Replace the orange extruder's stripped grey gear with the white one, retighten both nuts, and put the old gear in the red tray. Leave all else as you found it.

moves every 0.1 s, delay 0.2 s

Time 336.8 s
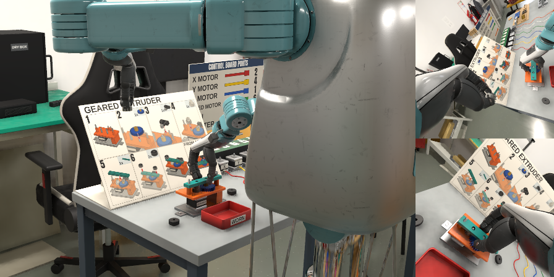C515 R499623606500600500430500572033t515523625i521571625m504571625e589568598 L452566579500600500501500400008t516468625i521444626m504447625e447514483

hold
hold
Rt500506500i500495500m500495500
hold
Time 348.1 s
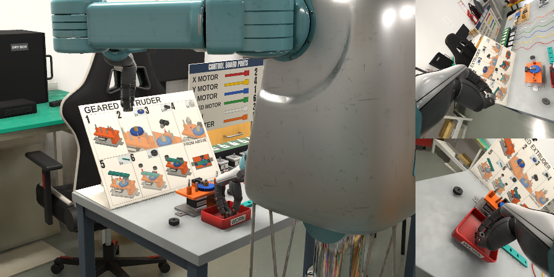C515 R516637585500600500430500572014t515530624i522559626m503558626e602576589 L453566579500600500502500400008t516469625i522444626m504447625e447515483

R507468510500495500500t501500500m501504500 L534532518500490500500
R515470520500493500500t500501500i499501500 L537534520500489500500
R522475531500493499500t500501500e527475529 L538535520500489500500
R527483537500493499500e533471528 L538535520500489500500t502489497i499509496
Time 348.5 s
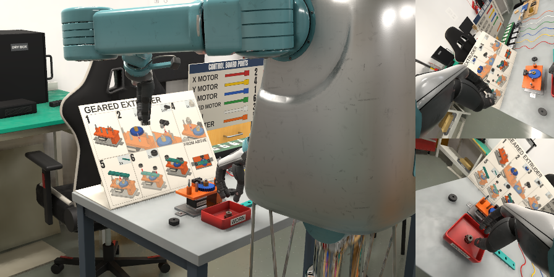C515 R518626587499600500426499568023t515527624i522566626m504565626e605573594 L464577586500600500514500401008t516469625i522444626m504447625e450519490

R530491540499494500500e536470523 L538535520500489500500t502488497i499510496
R531496541499494500500e536470518 L537535520500490501500m501502499
R531499541500494500500e533470515 L536537519501490501500
R530500542500494500500e530469512 L534539518501490500500
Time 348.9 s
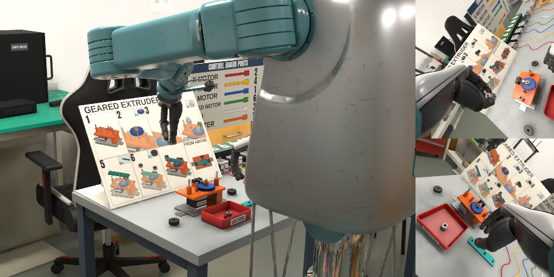C515 R529619603500600500420500560022t515528624i521565626m504565626e618562605 L480592594500600499529499404008t516469625i522444626m504447624e458528503

R528500538500495500500 L527541514500489500500
R525500534500496500500 L519539510500489500500
R519500525500497500500 L511533505501491500500
R512500517500498500500 L504523502
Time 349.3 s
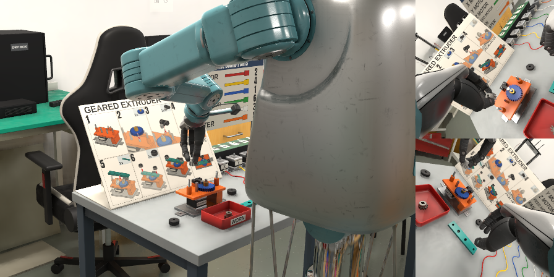C515 R541619620500600500416500554022t515528624i521565626m504565626e631549610 L493609602500600499543499410008t516469625i522444626m505447625e471539514

R506500509500498500500 L500513500t502489497i499509497
R502500503500499500500 L499505500500499500500t502491498i499508497m500502499e501499502
L500501499
hold
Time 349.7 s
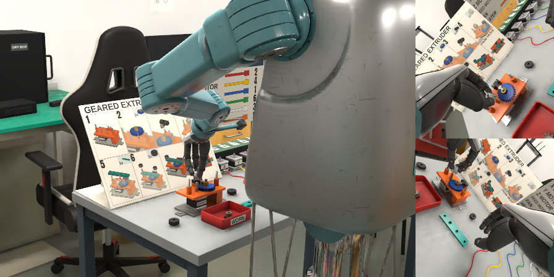C515 R546619626500600500414500551022t515528624i521565626m504565626e635544611 L495617602500600500549500413008t516469625i522444626m505447625e478546517

hold
hold
hold
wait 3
L499503500
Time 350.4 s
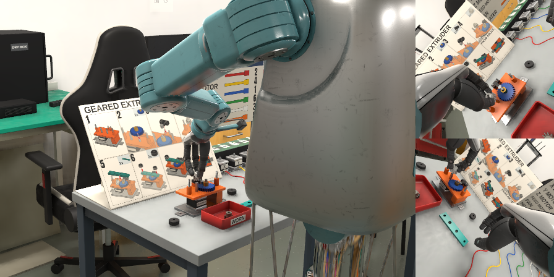C515 R546619626500600500414500551022t515528624i521565626m504565626e635544611 L495617602500600500549500413008t516469625i522444626m505447625e478545517

L499506500
L499508500
L500508500
hold
hold
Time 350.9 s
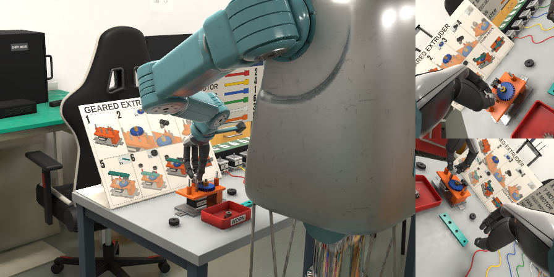C515 R546619626500600500414500551022t515528624i521565626m504565626e635544611 L494619602500600500549500413008t516469625i522445626m505447625e479546517

hold
L501503500
L500507500
L500510500
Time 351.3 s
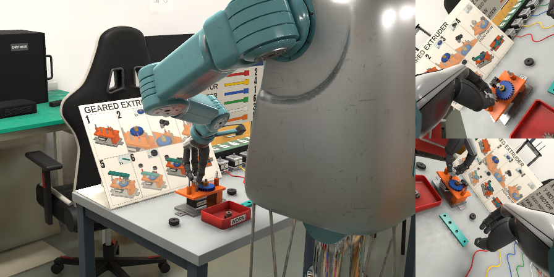C515 R546619626500600500414500551022t515528624i521565626m504565626e635544611 L494620602500600500549500413008t516469625i522445626m504447625e479547517

L501511500
L501510500e507510497
L500508500e506510496
L500504500t502489497i499507498
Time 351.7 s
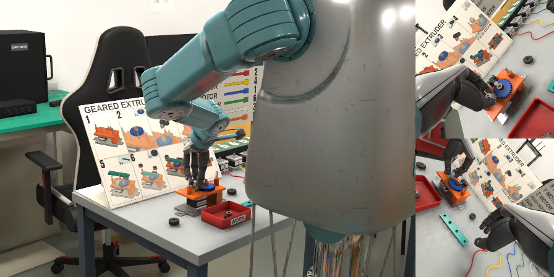C515 R546619626500600500414500551022t515528624i521565626m504565626e635544611 L494624602500600500549500413009t516469625i522445626m504447625e481549517

Lt502488497i499507498
Lt503487496i499508497
Lm500503499
hold
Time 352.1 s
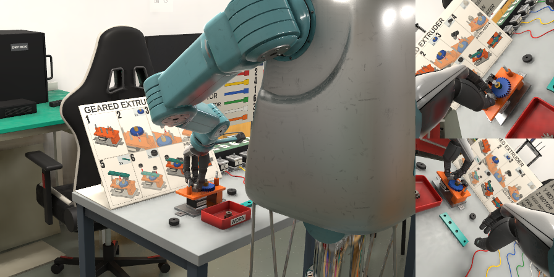C515 R546619626500600500414500551022t515528624i521565626m504565626e635544611 L495625602500600500549500413008t516469625i522445626m504447625e482551516

Rt500495500i500505500m500506500 Lt501493499i499504499m500501500
L500502500500501500500t499500500i500500501m500499500e501504498
Lt500501500i500499500e502506497
Lt500501500i500498500m500498500
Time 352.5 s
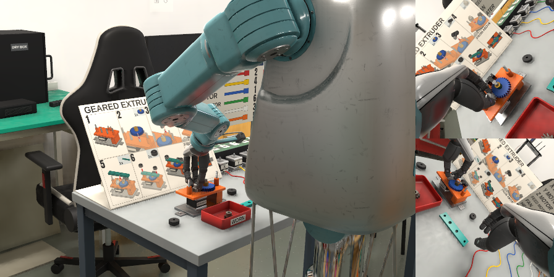C515 R546619626500600500414500551024t515527624i521566626m504566626e635544611 L495625602500600500549500413008t516470625i521445626m504447625e482551516

L500498499t501501500i500497500m500497500
L500489499t501502500i500496500m500496500
L499478500t500507499i500488499m500489500
L498469499t500505499m500489500
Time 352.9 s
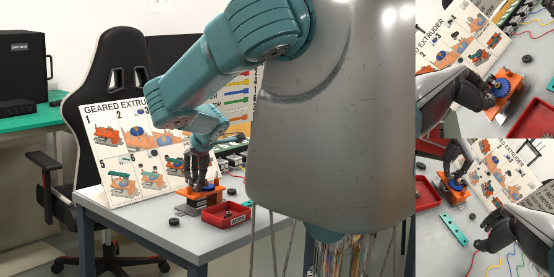C515 R546619626500600500414500551032t515523624i521570626m504571626e635544611 L495625602500600500549500413013t515472625i521443626m504445625e482552515

R498502498500501500500 L492463494499502501500t499501500i500492500
R494507494500503500500 L481461486499505500500t500498500i500498500
R488514488500506500500 L469466478500506500500
R482521482500509500500 L460474471500505500500
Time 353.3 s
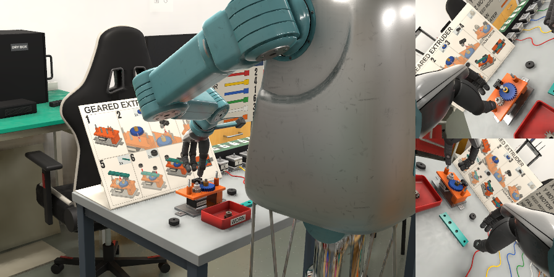C515 R545619626500600500414500551033t515523624i521570626m504571626e634544611 L494613601500600500548500412029t515477625i521432625m504434625e476548514

R480527480500511500500 L456482467499504500500
R483532483500512500500 L454487466499504500500
R488531488500510500500 L454490466500505499500e471484458
R494527494501507500500e487517489 L454491466500505499500
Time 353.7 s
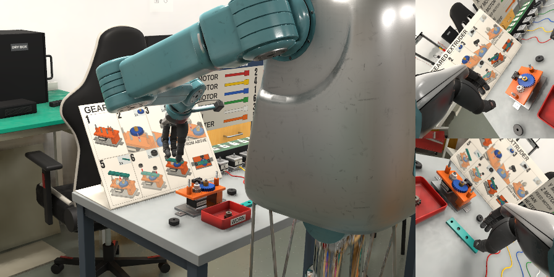C515 R539628620500600500421500561033t515523624i521570626m504571626e628555607 L479601590499600500541500409027t516475625i521432625m504433625e461542500

R498520498501504500500 L454491465499504500500
R500515500 L454491465499504500500
R501510500 L454492466500505500500
L454491466500505500500
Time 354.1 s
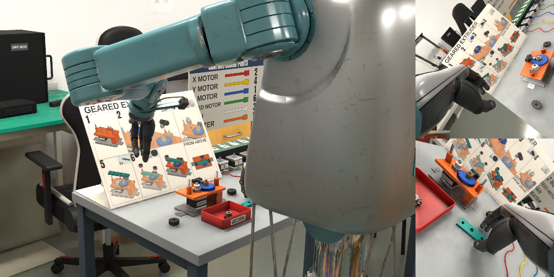C515 R536639616500600500428500570033t515523624i521570626m504571626e622564602 L459597575500600500535500406027t516475625i521432625m504433625e451535482

Ri500501500 L455491468500504500500
L460492471500504500500
L468495477499503500500e497488481
L479496485499502500500
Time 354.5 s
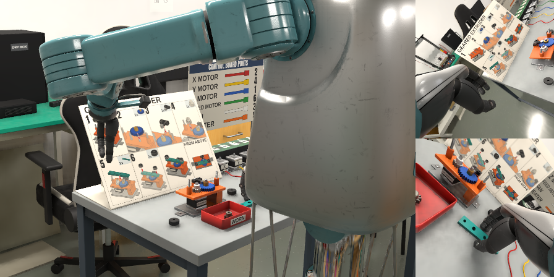C515 R536641616500600500428500570032t515523624i521570625m504571626e621565601 L440594560500600500528500404027t516475625i521432625m504433625e447529466

R500503500m499500499 L488498492
Rt501499500
L499500500500500500500
hold
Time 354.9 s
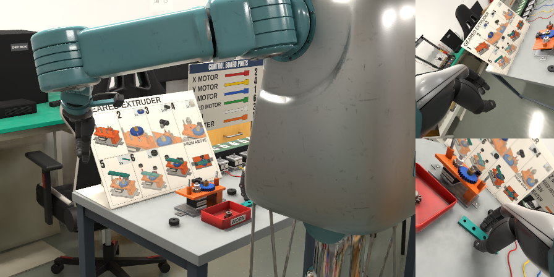C515 R536641616500600500428500570033t514523624i521570625m504571625e621565601 L431592553500600500525500403027t516475625i521432625m504433625e446526460

Ri501501500m501500501
Rt501502500i500498500m501498501 L500501500
Rt501504500i500496500m500496500
Rm500495500
Rt501505500i500495500m500495500
Rt501505500i500495500m500495500
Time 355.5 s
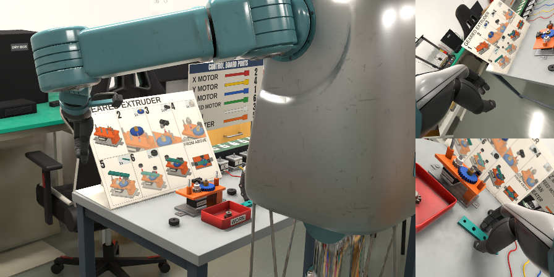C515 R536641616500600500428500570032t514522624i521569625m504569625e621565601 L431592553500600500525500403027t516475625i521432625m504433625e446526460

Rt501505500i500495500m500495500
R501503500t501506500i500495500m500495500
Rt501507500i500495500m500495500
Rt501507500i500495500m500495500
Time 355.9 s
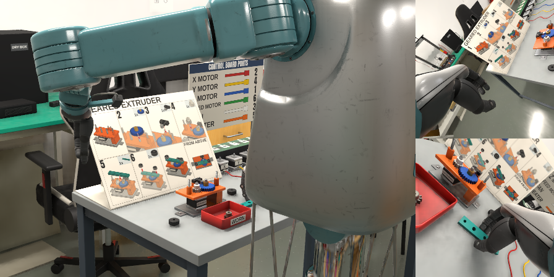C515 R536641616500600500428500570024t514524625i521563625m504563625e621565601 L431592553500600500525500403027t516475625i521432625m504433625e446526460

Rt501503500i500494500m500497500
Rt502509498i500497499m500499499
Rt502515496i500494497m500497498
R501502500t502520494i499492496m500496497
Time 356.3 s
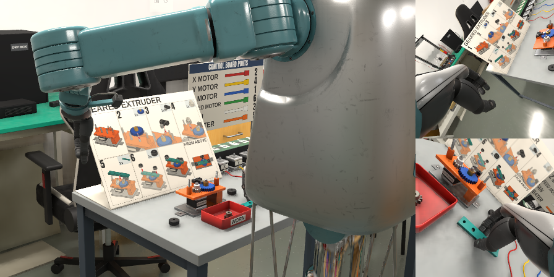C515 R536641616500600500428500570019t514525625i521559626m504559626e621565601 L431592553500600500525500403027t516475625i521432625m504433625e446526460

R500496501t502519495m500496498
R500486501i499490497m501494498
R499471501
R499459500
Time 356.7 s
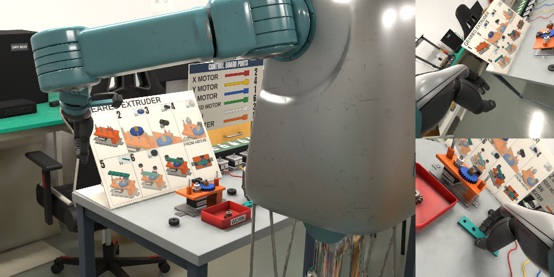C515 R536641616500600500428500570017t514527624i521559625m504559625e622564601 L431592553500600500525500403027t516475625i521432625m504433625e446526460

R495452499
R489450497500501500500
R479454494e483492512
R469460491
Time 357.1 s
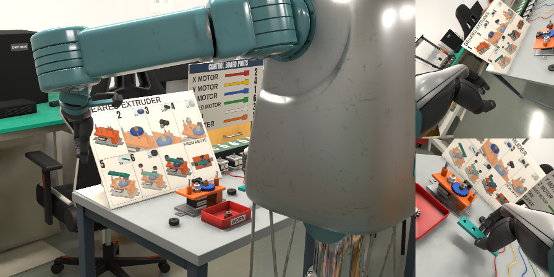C515 R535625616499600500428499570017t514527624i521559626m505559626e624559605 L431592553500600500525500403027t516475625i521432625m504433625e446526460

R458473489
R452486487
R449497486500501499500
R450504486
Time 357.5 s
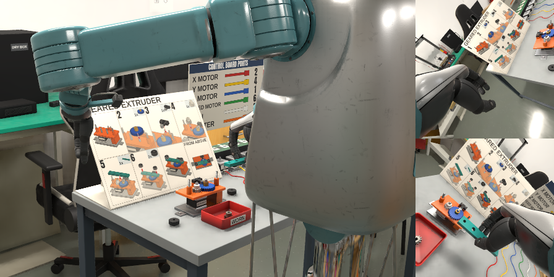C515 R523609613499600500429499570017t514527624i521559626m505559626e613559608 L431592553500600500525500403027t516475625i521432625m504433625e446526460

R459512488
R471518492
R485518496500500501500
R495514499
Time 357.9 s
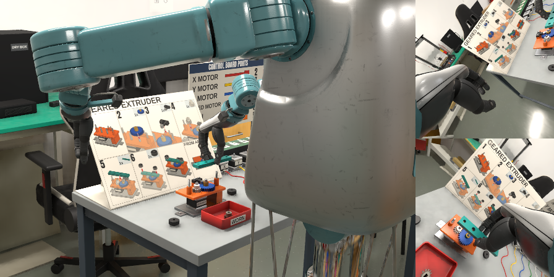C515 R503610607501600500430501571017t514527624i521559626m505559626e593564603 L430592553500600500525500403027t516475625i521432625m504433625e446526460

R500508500e501500500
hold
hold
hold
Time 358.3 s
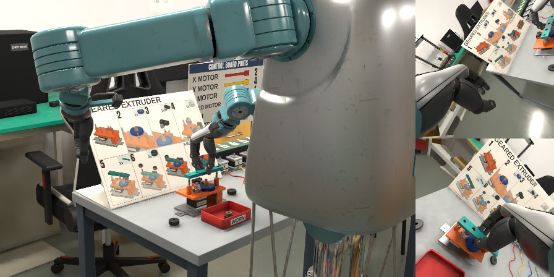C515 R499616606500600500430500571017t514527624i521559626m505559626e589565601 L431592553500600500525500403027t516475625i521432625m504433625e446526460

hold
R499502501500499500500
R498505502500497500500
R498507502
R499507501
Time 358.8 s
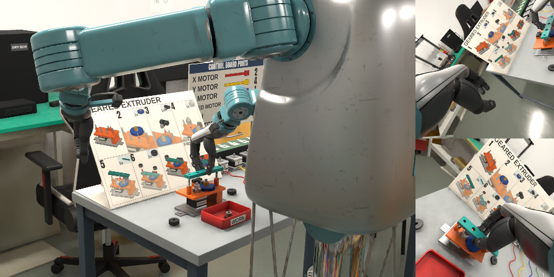C515 R499616606500600500429500571017t514527624i521559626m505559626e589565601 L431592553500600500525500403027t516475625i521432625m504433625e446526460

hold
hold
R500500500
hold
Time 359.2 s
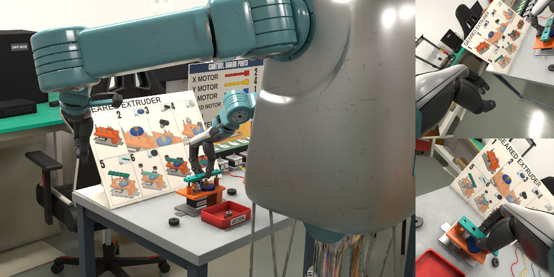C515 R498619606500600500428500569017t514527624i521559626m505559626e589565600 L431592553500600500525500403027t516475625i521432625m504433625e446526460

hold
R500504500
R500508500
R500509500
R500508500
R500505499
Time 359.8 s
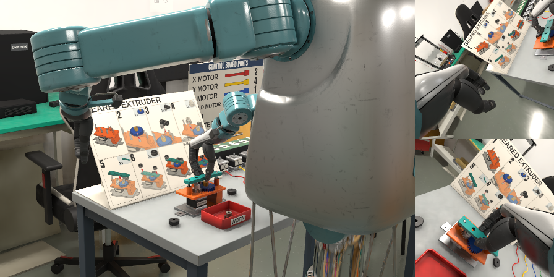C515 R498620606500600500428500569017t514527624i521559626m505559626e589566600 L431592553500600500525500403027t516475625i521432625m504433625e446526460

hold
R500501500
hold
hold
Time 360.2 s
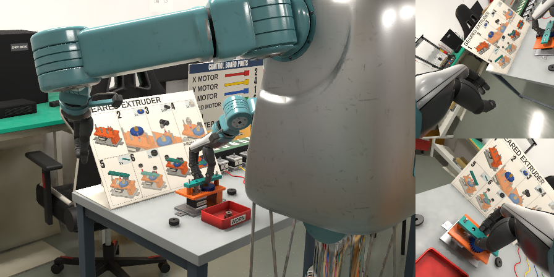C515 R498622606500600500428500569017t514527624i521559626m505559626e589567599 L431592553500600500525500403027t516475625i521432625m504433625e446526460

Rt500508498i500495498m500496498
Rt501500500i500499500m500499500
Rt500499500i500501500m500501500
R500499500t500499500i500502500m500502500
R500492500t500499500i500503500m500503500
R499483499t500498500i500503500m500503500
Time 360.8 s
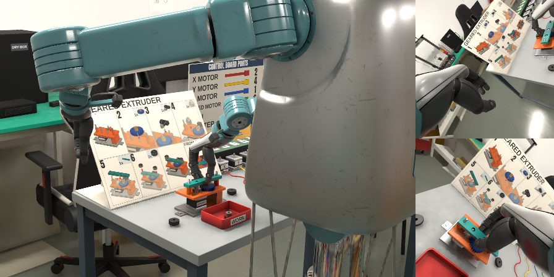C515 R498622606500600500428500569019t514525625i521560626m505559626e589567599 L431592553500600500525500403027t516475625i521432625m504433625e446526460

R497476495t500493500i500510500m500511500
R494474488i500511500m500511500
R485479473500501500500t501497500e481498495
R477487459
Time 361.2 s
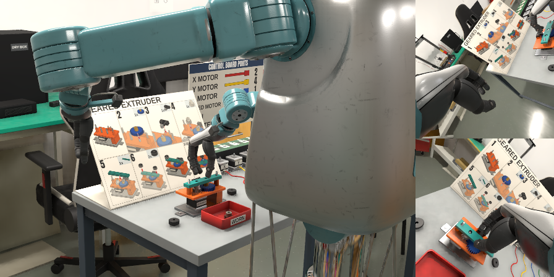C515 R498616605500600500428500569027t514523625i521565626m505565626e589565600 L431592553500600500525500403027t516475625i521432625m504433625e446526460

R473497451
R473507451500501500500t500501500
R477522458
R482536467500501500500e480508471
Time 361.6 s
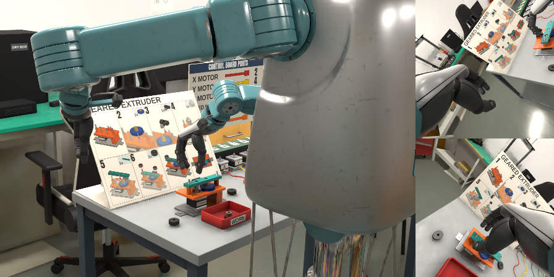C515 R490611590500600500429500570039t515519625i521573626m505573626e578566595 L430592553500600500525500403027t516475625i521432625m504433625e446526460

R489543479500501500500e487507476
R494542489e493507481
R498533496e498505488
R500520499
